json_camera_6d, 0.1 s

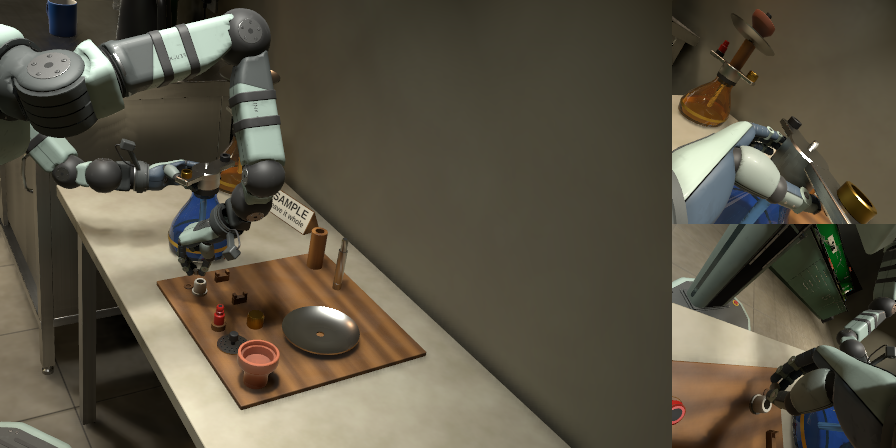R -256 83 1375, -10 79 61, -96 -24 15, 7, tips 13 30 105, 20 49 106, 5 49 105, -8 34 50. L -269 -90 1537, 90 32 -29, -40 38 -84, 75, tips 13 5 105, 18 -83 106, 4 -83 105, -10 -84 102. Base. Camera 834, 15 -87 -46
{"right": {"position": [-0.256, 0.083, 1.375], "rotation": [-0.266, 0.568, -0.779, -0.959, -0.238, 0.154], "gripper": 0.007, "thumb": [0.013, 0.030, 0.105], "index": [0.020, 0.049, 0.106], "middle": [0.005, 0.049, 0.105], "ring": [-0.008, 0.034, 0.050]}, "left": {"position": [-0.269, -0.090, 1.537], "rotation": [0.156, -0.870, -0.468, -0.396, 0.379, -0.837], "gripper": 0.075, "thumb": [0.013, 0.005, 0.105], "index": [0.018, -0.083, 0.106], "middle": [0.004, -0.083, 0.105], "ring": [-0.010, -0.084, 0.102]}, "base": [0.000, 0.000, 0.000]}

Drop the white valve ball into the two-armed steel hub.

{"right": {"position": [-0.258, 0.024, 1.377], "rotation": [-0.307, 0.556, -0.772, -0.947, -0.257, 0.192], "gripper": 0.000, "thumb": [0.014, 0.038, 0.102], "index": [0.019, 0.045, 0.104], "middle": [0.005, 0.045, 0.103], "ring": [-0.008, 0.034, 0.050]}, "left": {"position": [-0.270, -0.090, 1.537], "rotation": [0.156, -0.870, -0.467, -0.396, 0.379, -0.837], "gripper": 0.075, "thumb": [0.013, 0.005, 0.105], "index": [0.018, -0.083, 0.106], "middle": [0.004, -0.083, 0.105], "ring": [-0.010, -0.084, 0.102]}, "base": [0.000, 0.000, 0.000]}
